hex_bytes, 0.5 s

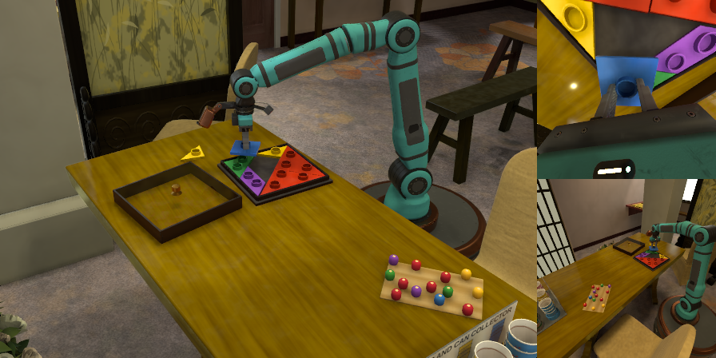R -84 943 1825, 0 100 0, 9 0 -100, 34. Base. Camera 1041, 0 51 86, 100 0 0

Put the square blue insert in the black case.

A8980B8907F07EB92CC2C800800800
